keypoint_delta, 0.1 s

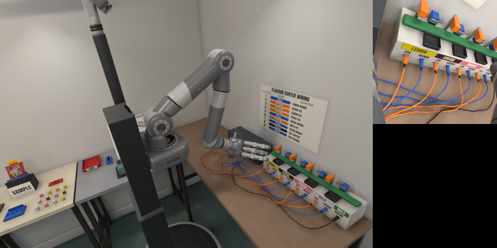R 290 679 890, 88 47 8, 32 -47 -82, 152, tips 0 -93 176, 30 123 159, 0 90 178, -30 124 157. Base. Camera 882, -6 45 89, 99 14 0

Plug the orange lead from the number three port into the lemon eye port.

done
